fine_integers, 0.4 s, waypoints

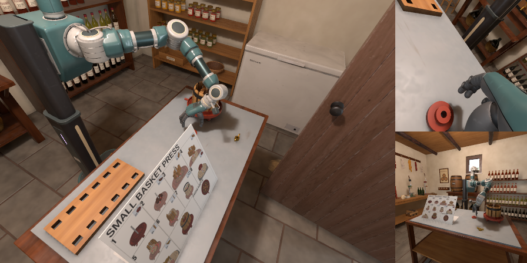R 205 -545 874, 0 1 -100, -50 87 1, 74, tips 15 3 125, 24 92 126, 6 92 126, -10 41 66, -22 39 59. Base. Camera -419 -841 1549, 64 27 -72, 46 -88 8
20547,-54484,87431,8088,-30338,-139,7387,1503,266,12475,2352,9155,12584,625,9152,12561,-983,4061,6573,-2155,3880,5941,0,0,0

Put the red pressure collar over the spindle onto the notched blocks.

19586,-55095,85140,8193,-30335,-289,7392,1509,276,12477,2349,9175,12582,621,9171,12562,-986,4028,6531,-2135,3878,5950,11,-2,-1
